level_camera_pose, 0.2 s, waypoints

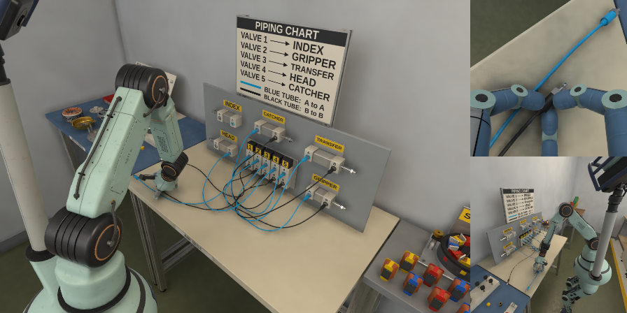R -308 792 956, -40 82 41, 34 -29 90, 12, tips 0 -13 132, 12 7 133, -12 8 133. Base. Camera 799, 0 55 84, 100 0 0
R423698489460582541534471590012t500500500i500500500m500500500 B500500500

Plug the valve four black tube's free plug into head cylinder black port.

R423699490460582542534471589000t500502499i495497497m504496497
